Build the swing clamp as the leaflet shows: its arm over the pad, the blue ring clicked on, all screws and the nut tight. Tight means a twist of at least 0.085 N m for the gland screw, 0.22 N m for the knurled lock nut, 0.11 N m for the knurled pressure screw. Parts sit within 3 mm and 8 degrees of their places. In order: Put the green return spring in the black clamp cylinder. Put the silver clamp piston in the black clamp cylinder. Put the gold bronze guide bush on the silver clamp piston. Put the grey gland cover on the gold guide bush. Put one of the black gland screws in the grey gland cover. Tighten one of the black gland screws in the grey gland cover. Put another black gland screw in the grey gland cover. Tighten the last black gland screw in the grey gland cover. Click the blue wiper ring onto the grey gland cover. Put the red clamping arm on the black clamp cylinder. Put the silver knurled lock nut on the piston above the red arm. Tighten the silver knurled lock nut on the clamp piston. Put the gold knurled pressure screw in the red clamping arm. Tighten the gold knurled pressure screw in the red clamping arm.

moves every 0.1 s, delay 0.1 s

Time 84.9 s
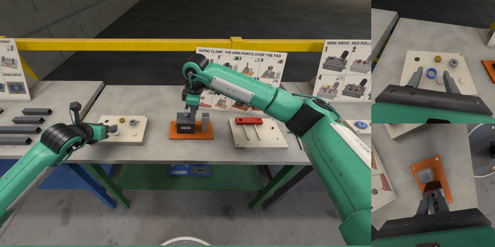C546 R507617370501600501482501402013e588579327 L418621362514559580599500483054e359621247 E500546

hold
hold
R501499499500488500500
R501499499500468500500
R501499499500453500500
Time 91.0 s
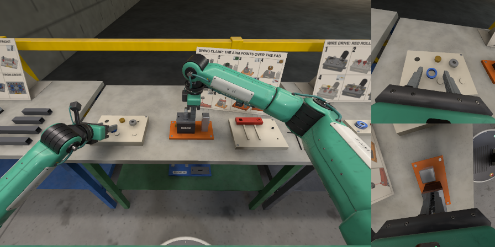C546 R507618370501600500485500401008e588579327 L418621362514559580599500483054e359621247 E500546

hold
hold
hold
R501500499500500500514
R501500499500500500505
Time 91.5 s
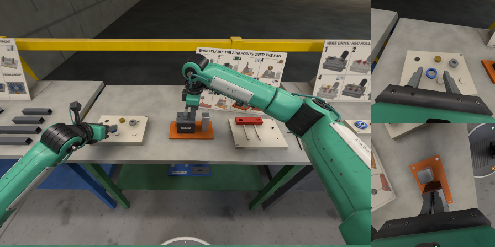C546 R507618370501600500483500401008e588579327 L418621362514559580599500483054e359621247 E500546

hold
hold
hold
hold
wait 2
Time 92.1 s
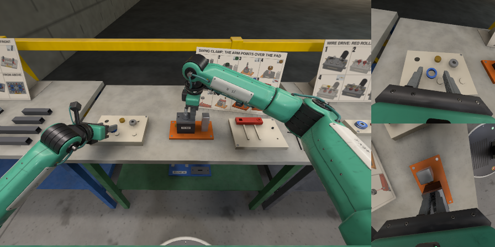C546 R507618370501600500483500401013e588579327 L418621362514559580599500483054e359621247 E500546

R502492499500500501509
R504486498500499501500
R515484495501493500500
R526486491501484500500
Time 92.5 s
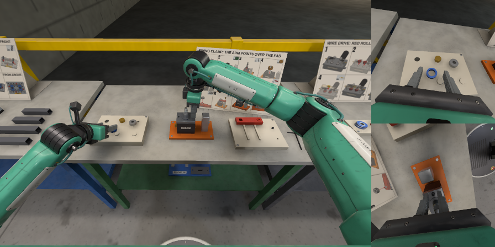C546 R508614369500600500485500401022e589578327 L418621362514559580599500483054e359621247 E500546

R534486490500470500500e534482491
R535487490500456500500e534479490
R535489491500448500500
R533493491500446500500
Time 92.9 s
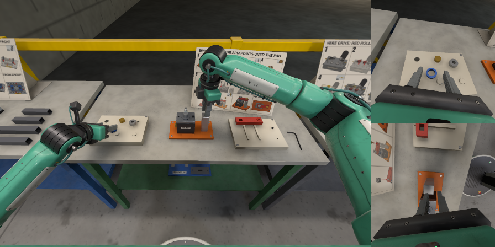C546 R521609366500600501534501406022e601571323 L418621362514559580599500483054e359621247 E500546

R532495494500447500500
R532497495501447500500
R532500496501447500500
R533503497500447500500
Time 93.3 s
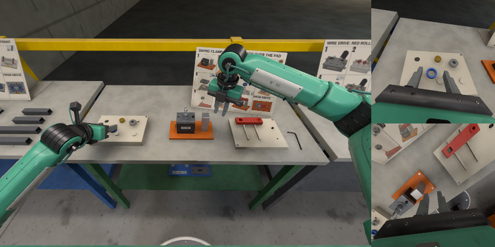C546 R535608363500600501590501456022e613569317 L418621362514559579599500483054e359621247 E500546

R534505499500447499500
R535508501501447500500
R533509502501449500500
R532511502500450500500
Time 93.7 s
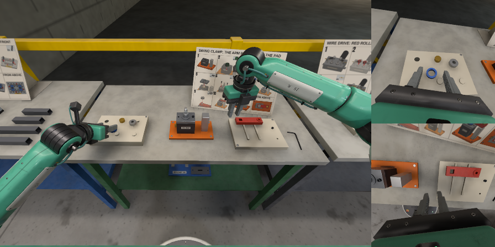C546 R549611364499600500595500531022e623569310 L418621362514559580599500483054e359621247 E500546

R531511502500449499500
R532512502501448500500
R533512503501447500500e516497485
R534512503501447500500
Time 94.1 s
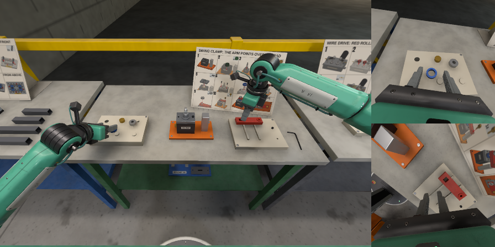C546 R562616365500600500548500588022e631570304 L418621362514559579599500483054e359621247 E500546

R533511503501447500500
R532512502500446499500
R532512503501446499500
R533512503501446500500
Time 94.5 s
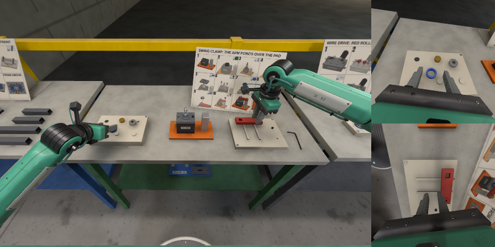C546 R578622367500600500464500593022e638570295 L418621362513559580599500483054e359621248 E500546

R533511503500446500500
R533511503500447500500
R533512503501447500500
R531511502501449500500
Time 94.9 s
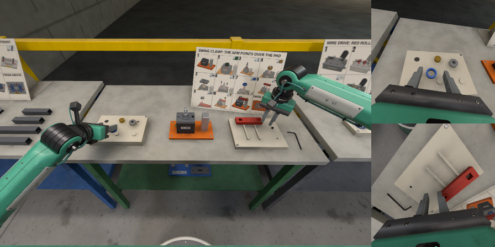C546 R592627368499600500409500541022e642571290 L418621362513559580599500483054e359621248 E500546

R524509501501459499500e505498493
R516506501501472499500e503497496
R508502501501486500500
R503500500500495500500
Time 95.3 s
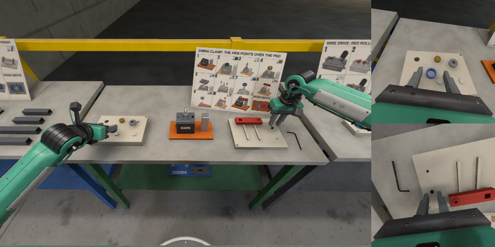C546 R599630369500600500400500499022e644570287 L418621362513559579599500483054e359621248 E500546

hold
hold
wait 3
R498499498
hold
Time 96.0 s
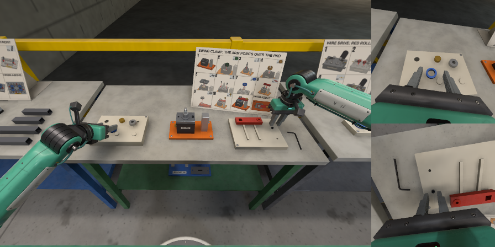C546 R599630369500600500400500498022e644570287 L418621362513559580599500483054e359621248 E500546

hold
hold
R500504499
R500510499
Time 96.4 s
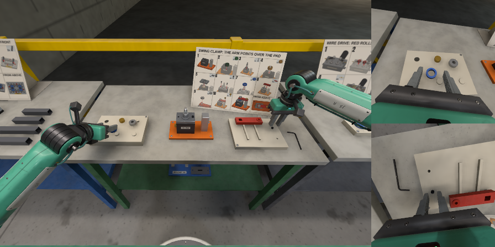C546 R599631369500600500400500498022e644570287 L418621362513559580599500483054e359621248 E500546

R500513499
R500511499
R500506499
hold
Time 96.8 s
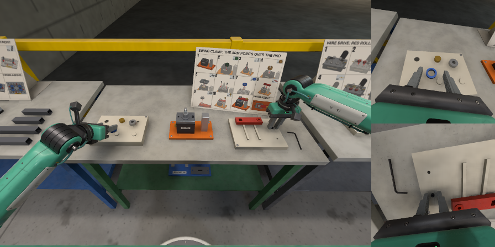C546 R599636369500600500400500498022e644572287 L418621362513559579599500483054e359621247 E500546

hold
R500499499
hold
hold
R500499499500501500478
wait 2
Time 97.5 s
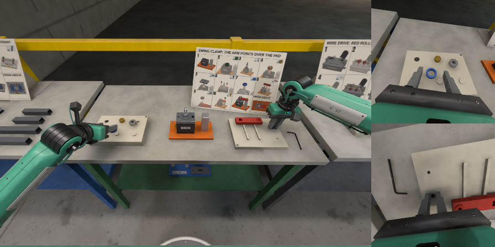C546 R599636369500600500400500499009e644572287 L418621362513559580599500483054e359621248 E500546

hold
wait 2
R500492499
R500483499
R500472499
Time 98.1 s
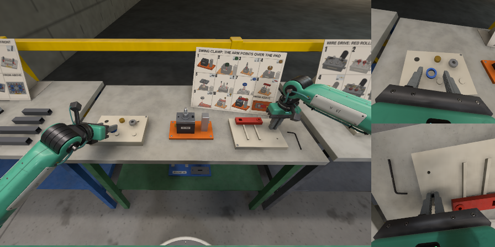C546 R599635369500600500400500499008e644572287 L418621362513559579599500483054e359621247 E500546

R499464499500499500500
R499454498500497500500
R499445498500496500500
R498442498500495499500
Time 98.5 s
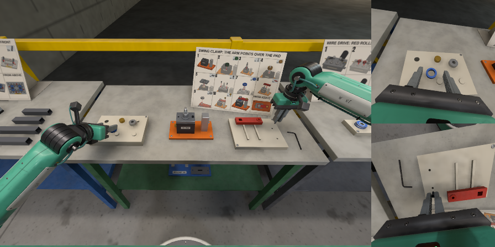C546 R599620369500600500400500497008e645567287 L418621362513559580599500483054e359621247 E500546

R494443498500493499500
R482447497500491500500
R469456495500490500500e488483516
R457470493500490500500e484486521
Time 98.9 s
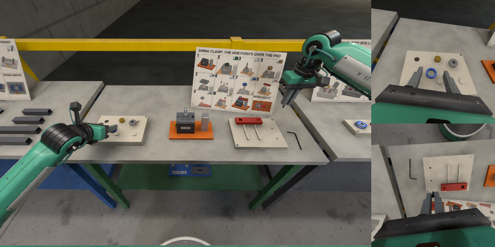C546 R594595368500600501401500486008e642558291 L417621362513559580599500483054e359621248 E500546

R448482492500491500500e480491525
R444492491499492500500e478496526 Le502503501
R443496491500492500500
R443497491500492500500
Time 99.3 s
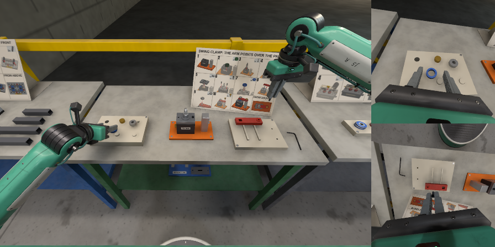C546 R575589366500600500403500474008e636556299 L418622362513559580599500483054e359621247 E500546

R442496491500492500500e473487525
R442496491500493500500e470484525
R443495492500493501500e467487525
R443496491500492501500
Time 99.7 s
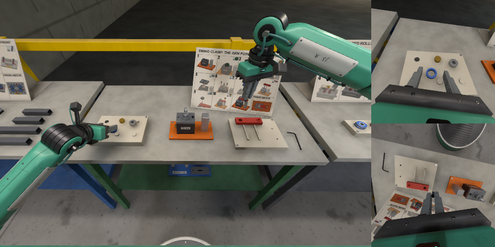C546 R548587362501600500407501462008e621550312 L418622362513559579599500483054e359622247 E500546

R444496492500492500500
R443496491500492500500
R442496491500492501500
R443496491500492501500
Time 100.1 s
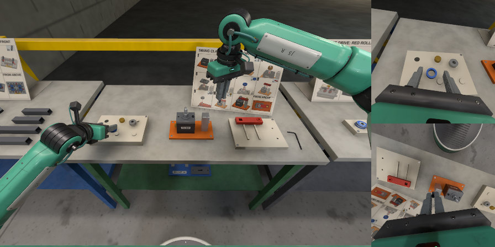C546 R527585359501600500412501453008e609548320 L418621362513559580599500483054e359621247 E500546

R443498492500492500500
R447504497501492500500
R451514502501491501500
R463528511500490501500
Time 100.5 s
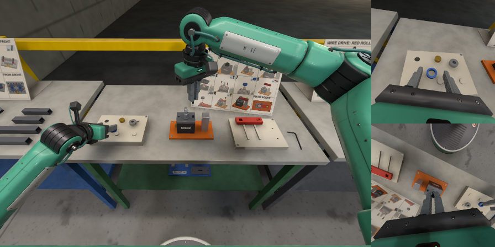C546 R500586357501600500419501442008e585548329 L418621362513559580599500483054e359621248 E500546

R477540519500490501500
R490545524501492501500
R498543524501493500500
R502533518501495500500
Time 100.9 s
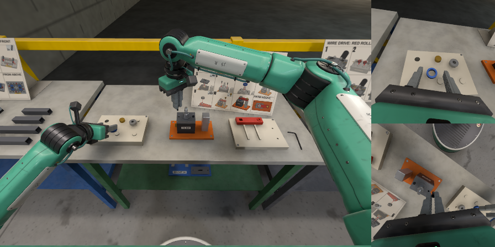C546 R491602365501600500427501431008e577557331 L418621362513559579599500483054e360621247 E500546

R503521511501497500500
R503510505
hold
R501499499
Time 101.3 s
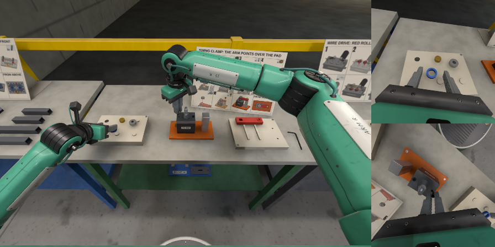C546 R491611370501600501430501428008e576560331 L418621362514559580599500483054e359621247 E500546

hold
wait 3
R502499499
R503499500
hold
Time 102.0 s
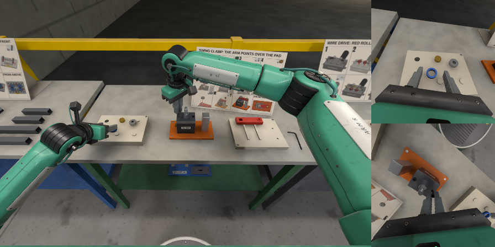C546 R492611370501600501430501428008e576560331 L418621362514559580599500483054e359621247 E500546

hold
hold
R501503500499500500500
R502506501
R502509501
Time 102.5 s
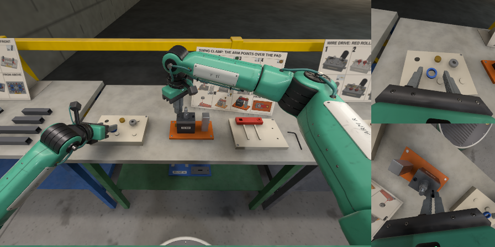C546 R492612370501600500430501428008e576561331 L418621362514559580599500483054e359621247 E500546

R502510500
R501510499
R501508499
R501505499
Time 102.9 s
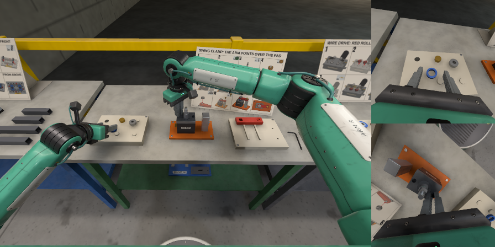C546 R492616370501600500430501428008e576563331 L418621362514559580599500483054e359621247 E500546

hold
hold
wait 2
R501501499499522500500
R501501499499544500500
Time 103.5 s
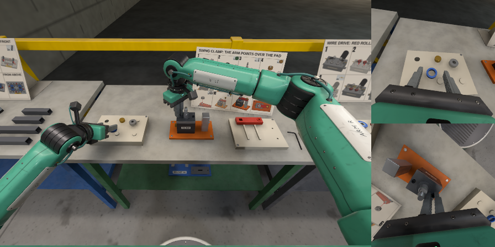C546 R492616371501600500428501431008e576563331 L418621362514559580599500483054e359621248 E500546

R501501499500554500500
R501501499500556499500
R501501499500556499500
R501501499500556499500
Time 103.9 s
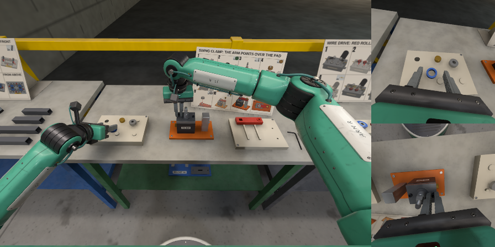C546 R492616371501600499400501501008e576564331 L418621362514559580599500483054e359621248 E500546

R501501498500556500500
R501501498500556500500
R501501499500556500500
R501500500500556500500
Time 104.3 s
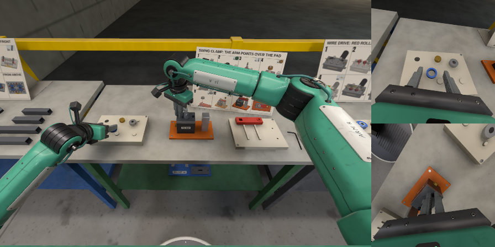C546 R492617370501600499431501572008e576564331 L418621362514559580599500483054e359621248 E500546

R501500500500556499500
R500500500500556499500
R500500501501556499500
R500500501501556500500
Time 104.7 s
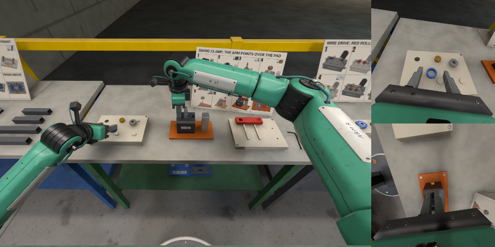C546 R492617370501600499504501600008e576565331 L418621362514559580599500483054e359621248 E500546

R500500501501556500500
R500500502501556499500
R501500502501556499500
R501500502501556500500
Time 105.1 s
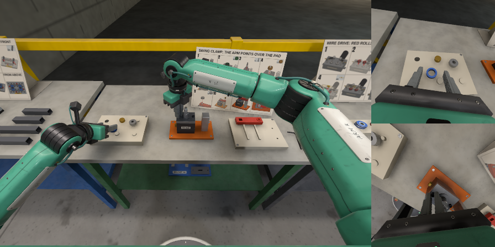C546 R492617370501600498575500566008e576566332 L418621362513559580599500483054e359621248 E500546

R501500503502555500500
R501500503501556499500
R502500503501557499500
R502500503501557499500
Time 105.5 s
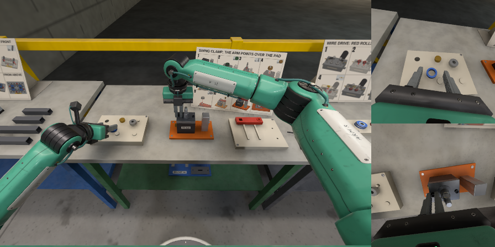C546 R492617370500600498600499491008e576568331 L418621362514559580599500483054e359621248 E500546

R502500503501555498500
R503500503501556498500
R503500503501556499500
R503500503501556499500
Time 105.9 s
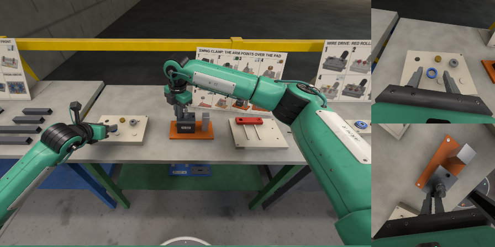C546 R492617370500600498563498422008e576569331 L418621362514559580599500483054e360621248 E500546

R503500502501556498500
R504500502501552498500
R504500502501533499500
R504500501501513499500
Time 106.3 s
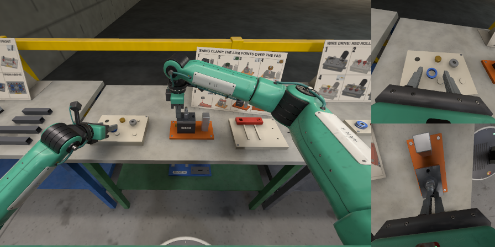C546 R492617370500600499491499400008e576571331 L418621362514559580599500483054e360621248 E500546

hold
hold
hold
R504500501500500499514
R504500501500500499505
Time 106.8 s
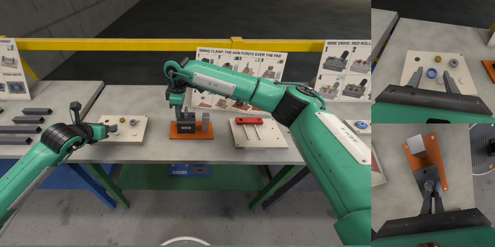C546 R492617370500600499488499401008e576571331 L418621362514559580599500483054e360621248 E500546

hold
R501499499501500500500
hold
hold
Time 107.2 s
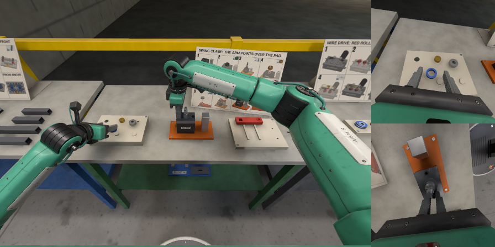C546 R492617370501600499488499401014e576571331 L418621362513559580599500483054e359621248 E500546

R501498500500488500500
R500498500500466500500
R501499499500449501500
R501499499500444501500
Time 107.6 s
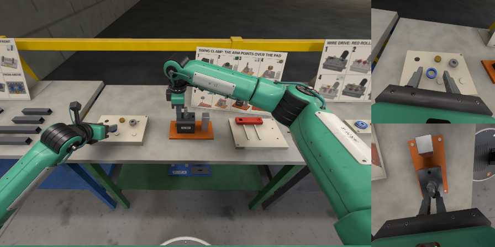C546 R492617370501600499519499402014e576570331 L418621362514559580599500483054e360621247 E500546

R501499499501443501500
R500498499501443501500
R501498499500443501500
R501499499500444501500
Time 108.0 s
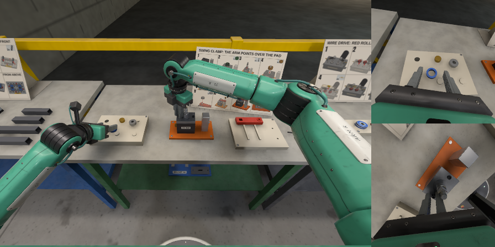C546 R492617370501600499580499440013e576568331 L418621362514559580599500483054e359621247 E500546

R501500499500444501500
R501499499500443501500
R501499499500443501500
R501499499501443501500
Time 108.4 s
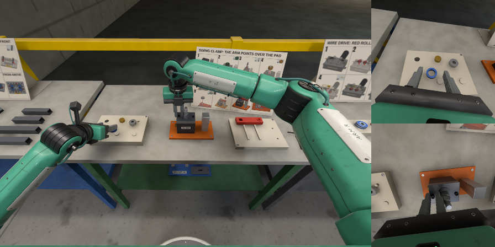C546 R492617370501600499596500527013e576566331 L418621362514559580599500483054e359621247 E500546

R501499499501444501500
R501498499500443501500
R501499499500443500500
R501499499500443500500
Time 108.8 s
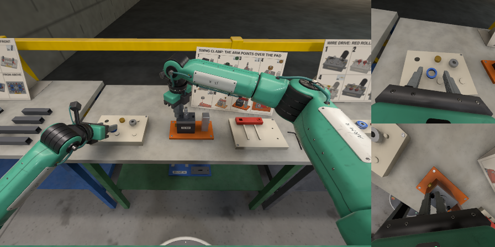C546 R492617370501600499545501589014e576565331 L418621362513559579599500483054e359621247 E500546

R501499499500444501500
R501499499500443501500
R502499499500444501500
R501499499500444501500
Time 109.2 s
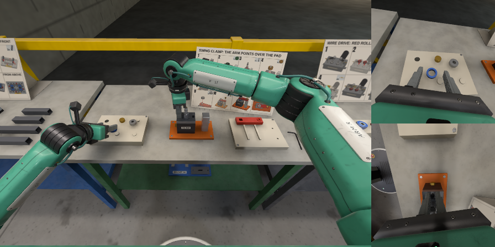C546 R492617370501600499465501594013e576564331 L418621362513559580599500483054e359621247 E500546

R501499499500444501500
R500499499500444501500
R501499499500443501500
R501499499500443501500
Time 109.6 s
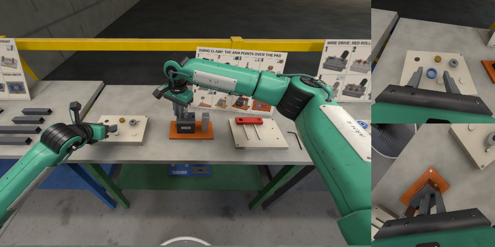C546 R492617370501600499412501548013e576564331 L418621362514559580599500483054e360621247 E500546

R501499499501443500500
R501499499501444500500
R501499499500443501500
R501499499500443501500
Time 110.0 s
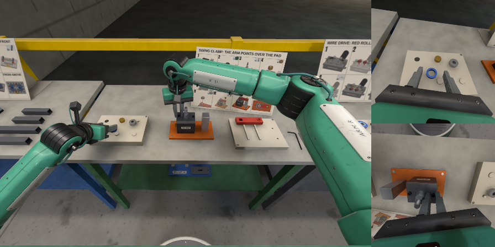C546 R492617370501600500405501468013e576563331 L418621362514559580599500483054e359621247 E500546

R501499499500456500500
R501499498500477500500
hold
R501499499
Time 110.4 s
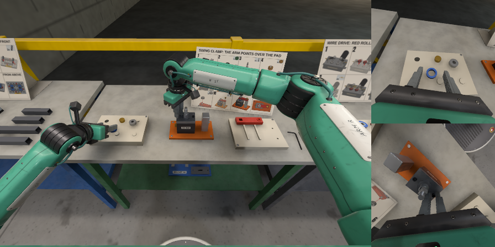C546 R492617370501600499441500419013e576563331 L418621362514559580599500483054e359621247 E500546

hold
R501499499500500500487
hold
hold
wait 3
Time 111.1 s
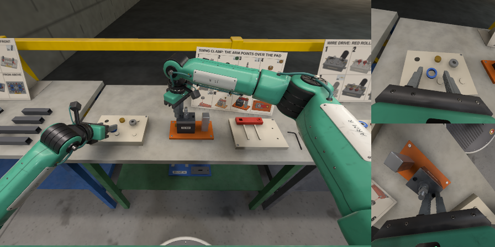C546 R492617370501600499441499419009e576563331 L418621362514559580599500483054e359621247 E500546

hold
hold
R501499500501513500500
R501499500500535499500
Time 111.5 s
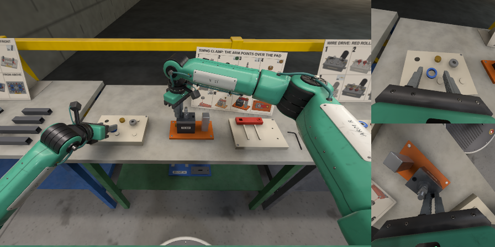C546 R492617370501600499441500419009e576563331 L418621362514559580599500483054e360621248 E500546

R501499500500550499500
R501499500501556499500
R501499500501557500500
R501499500501558500500
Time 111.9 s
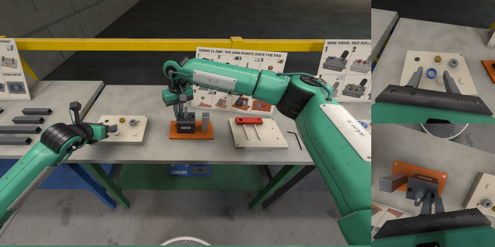C546 R492617370501600499405501469009e576563331 L418621362514559580599500483054e359621248 E500546

R501499500500557499500
R501499500500557499500
R501499500501557499500
R501499500501557499500
